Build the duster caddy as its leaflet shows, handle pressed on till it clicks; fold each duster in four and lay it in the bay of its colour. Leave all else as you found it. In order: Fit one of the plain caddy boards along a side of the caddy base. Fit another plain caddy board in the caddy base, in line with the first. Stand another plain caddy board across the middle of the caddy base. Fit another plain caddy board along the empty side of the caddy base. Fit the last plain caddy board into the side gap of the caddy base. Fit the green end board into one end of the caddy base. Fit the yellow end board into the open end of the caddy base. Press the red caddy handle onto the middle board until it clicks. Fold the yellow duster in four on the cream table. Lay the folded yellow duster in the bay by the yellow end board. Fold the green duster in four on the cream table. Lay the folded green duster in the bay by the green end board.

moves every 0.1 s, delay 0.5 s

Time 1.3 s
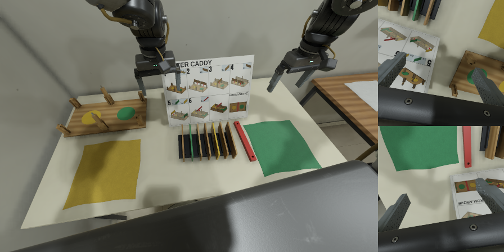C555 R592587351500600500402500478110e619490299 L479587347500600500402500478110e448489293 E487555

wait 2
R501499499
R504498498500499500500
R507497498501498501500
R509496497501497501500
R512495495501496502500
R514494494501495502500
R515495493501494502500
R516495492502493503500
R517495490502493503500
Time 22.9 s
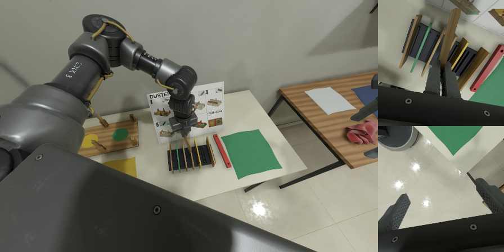C555 R620582296500600500536500593110e640498239 L492643337500600500590500543005e441546352 E520555

L445496512500486501500e448495478
L446495512500486500500e447498473
L445495512500486500500e450500470
L446496512500486501500e456502470
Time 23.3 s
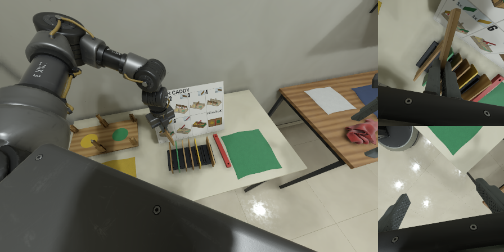C555 R620582296500600500536500593110e640498239 L471641342500600500581500559005e421545350 E520555

L445495513500486501500e460502469
L444496513500486500500e462503467
L445495513500485500500e468503469
L445496512500485501500e474504472
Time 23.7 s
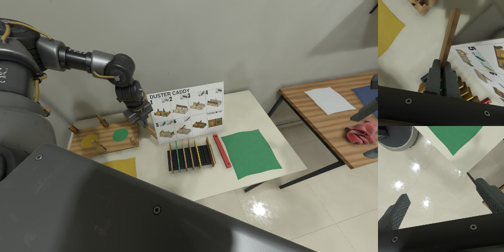C555 R620582296500600500536500593110e640498239 L448640348500600500566500575005e397544340 E520555

L446496512501486501500e477506473
L445495513501486501500e480505475
L445495513500486501500
L445495513500486501500
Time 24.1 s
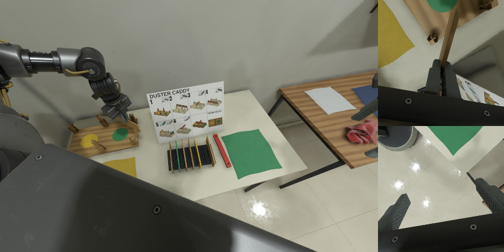C555 R620582296500600500536500593110e640498239 L421638354501600499546500589005e375545323 E520555

L446496513500486501500
L445496513500485501500
L446496513501486501500
L445496513501486501500
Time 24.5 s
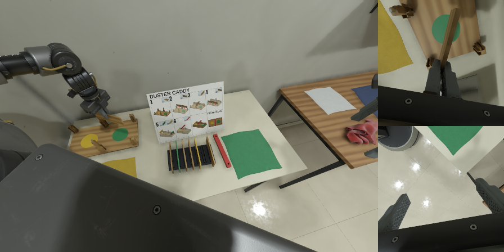C555 R620582296500600500536500593110e640498239 L400636359500600500529500596005e368547314 E520555

L445496513500486501500
L447499514500486501500
L452511514500486501500e519501527
L460525514500488501500
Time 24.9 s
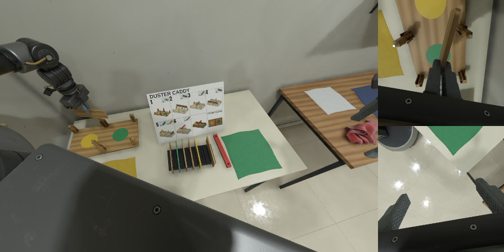C555 R620582296500600500536500593110e640498239 L373634365501600500506500600005e364548308 E520555

L478540513501492501500
L497549509
L506544505500499501500
L508533503
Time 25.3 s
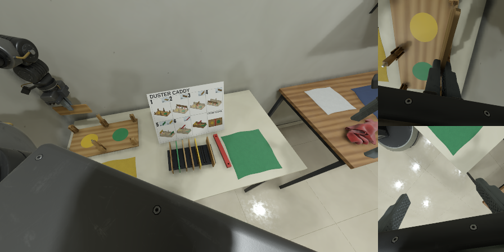C555 R620582296500600500536500593110e640498239 L351635371501600499484501599005e369549316 E520555

L506518501
L503506500
hold
hold
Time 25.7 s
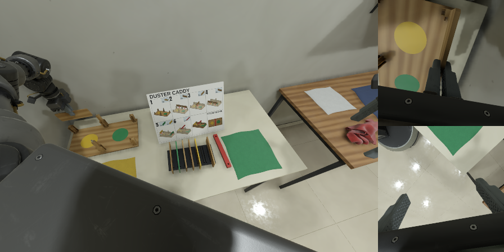C555 R620582296500600500536500593110e640498239 L346653374500600499477501597005e378560324 E520555

hold
hold
L501500500
hold
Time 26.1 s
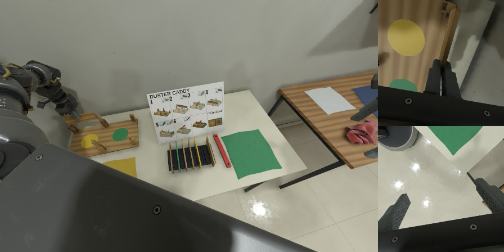C555 R620582296500600500536500593110e640498239 L347658375500600500477500597005e379563326 E520555

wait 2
L502504500
L503508500
L503510500
L501510500
L500510500
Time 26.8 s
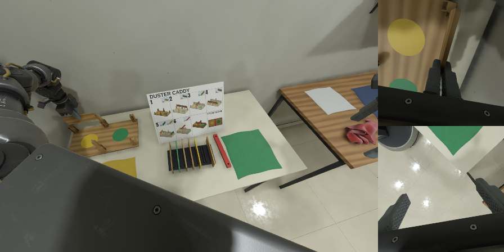C555 R620582296500600500536500593110e640498239 L348658375500600500477500597005e379563326 E520555

L500509499
L500505500
hold
hold
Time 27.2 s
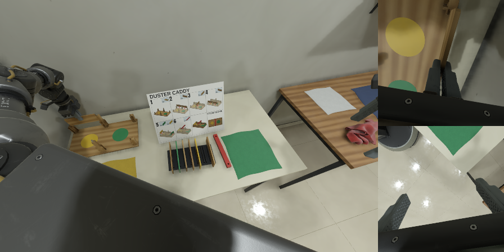C555 R620582296500600500536500593110e640498239 L349662375500600499477500597005e380564326 E520555

L500510499501500501500
L500520499
L500524500
L500522500
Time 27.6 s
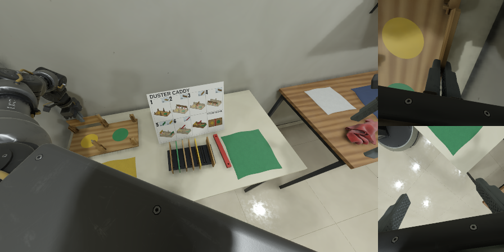C555 R620582296500600500536500593110e640498239 L348665375500600500477500597005e381567327 E520555

L500518500
L500512500500500501519
L500505500
hold
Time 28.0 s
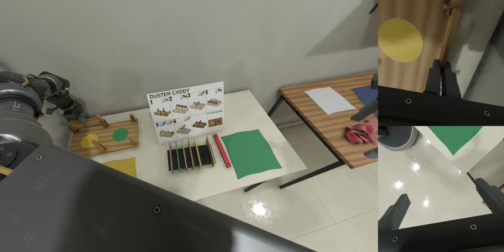C555 R620582296500600500536500593110e640498239 L348671374499600500477499597005e383573327 E520555

L500501500
L500499500
L500487500
L501473500500500500503
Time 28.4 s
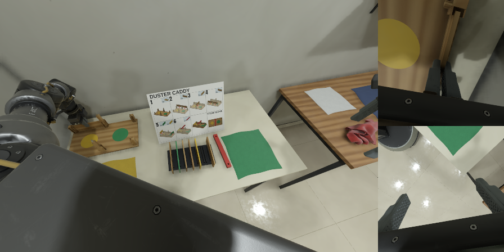C555 R620582296500600500536500593110e640498239 L348677374499600500477500597012e387579328 E520555

L503461498
L509455496500502500500
L521458491499506500500
L534467486499509499500
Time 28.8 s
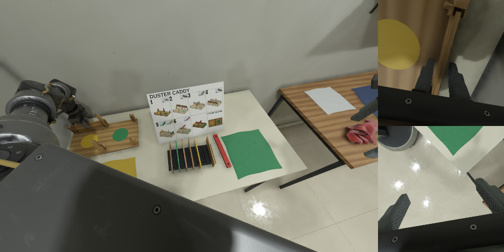C555 R620582296500600500536500593110e640498239 L349675374499600500477499597024e386576327 E520555

L544481482500512499500
L549493480500513500500
L551500479499513500500
L552503479499513499500
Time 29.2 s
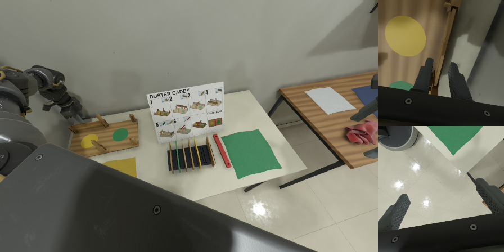C555 R620582296500600500536500593110e640498239 L353658373498600500480499598027e374560321 E520555

L552504479499514499500
L552504479499514499500
L552503480499514499500
L552503479499513499500e508498513
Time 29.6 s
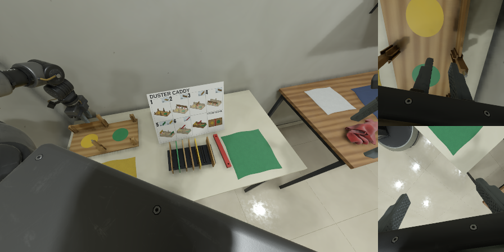C555 R620582296500600500536500593110e640498239 L373653365498600501499499600027e366555311 E520555

L553503480500513499500
L553503482500514500500
L551504483499514500500
L552503485499514499500
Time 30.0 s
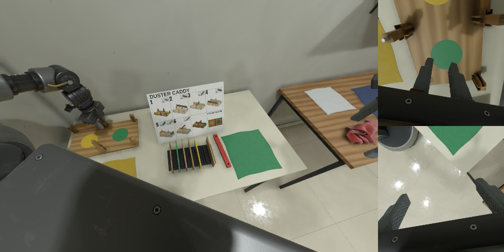C555 R620582296500600500536500593110e640498239 L395654356499600500519500598027e366555312 E520555

L553503485500514499500
L553503486500513500500
L554503486499513500500e541506534
L554503488499514499500e546503533
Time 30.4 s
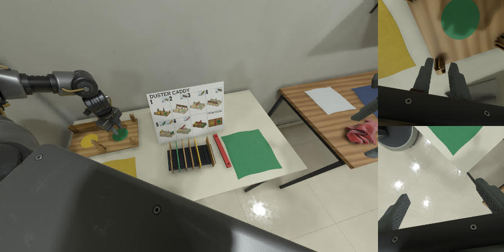C555 R620582296500600500536500593110e640498239 L417656348499600501539500592027e373556320 E520555

L554502490500514499500e549505530
L553502491500513500500
L554503491500513500500
L553503492500514500500
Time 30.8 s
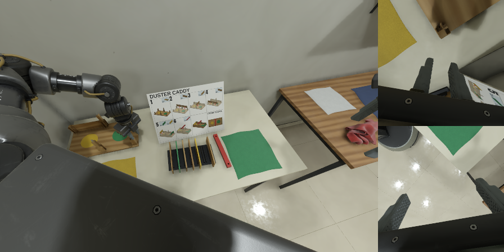C555 R620582296500600500536500593110e640498239 L440657341499600500556500583027e388559334 E520555

L554503493500514500500
L555503494500514500500e559505513
L555503495500513499500e557502509
L554502496500513499500
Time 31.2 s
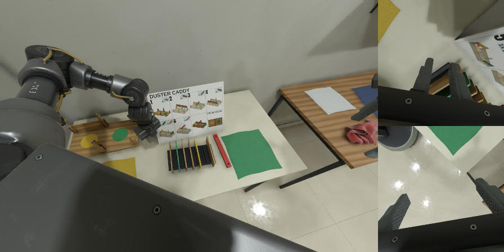C555 R620582296500600500536500593110e640498239 L463658337499600500572500570027e410562346 E520555

L554502496500513500500
L554502496500514500500
L555503496500514500500
L554503497500513499500
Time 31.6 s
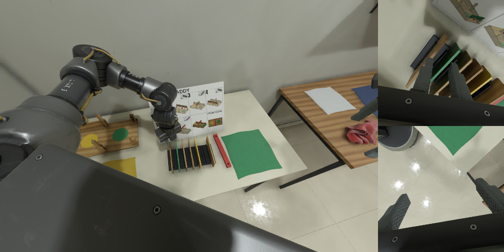C555 R620582296500600500536500593110e640498239 L487660334500600500585500553027e435564351 E520555

L554502496500513499500
L551503497500513500500e549499486
L538509497500510500500e537502487
L523513499500506499500
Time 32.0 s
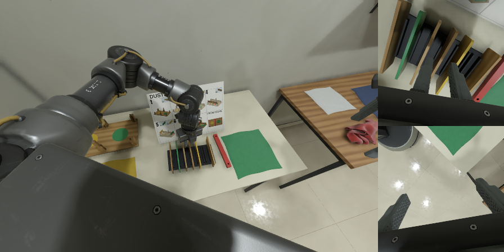C555 R620582296500600500536500593110e640498239 L510661333499600500594501535027e459566350 E520555

L510510499
hold
hold
hold
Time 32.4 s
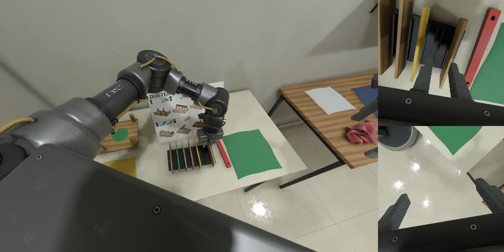C555 R620582296500600500536500593110e640498239 L531663331499600500598501518027e479567345 E520555

hold
L500500500
L500505501
L499512501501500500500
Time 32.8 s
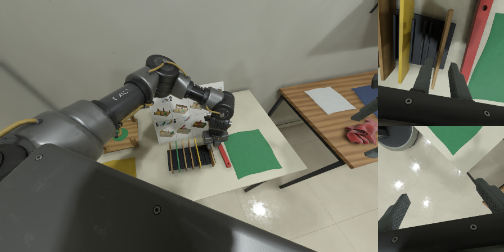C555 R620582296500600500536500593110e640498239 L534666331500600499599500515027e481568343 E520555

L498517500
L499519500
L500519500
L500517500
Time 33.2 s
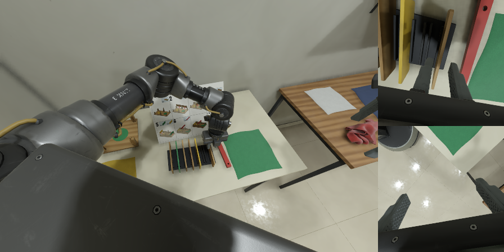C555 R620582296500600500536500593110e640498239 L533666331500600500599500516027e481569343 E520555

L500512500
L500505500500500500500
hold
hold
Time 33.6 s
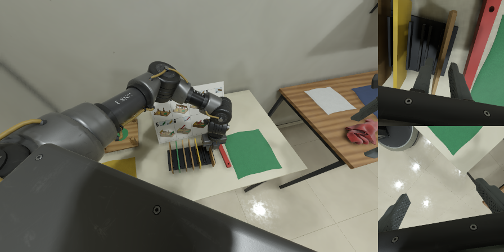C555 R620582296500600500536500593110e640498239 L533674331500600500599500515027e482574341 E520555

L500500500500500500473
L500500500
hold
hold
